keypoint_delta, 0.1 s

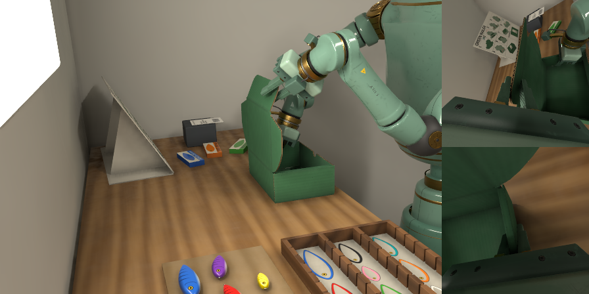R 114 443 1302, -43 90 -9, -20 0 98, 9. L 104 205 1112, -64 50 58, 69 71 14, 19. Base. Camera 466, -2 28 96, 100 7 0

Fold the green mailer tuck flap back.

R501504500498499506500499497 L513515504474478494489477497 B500500500
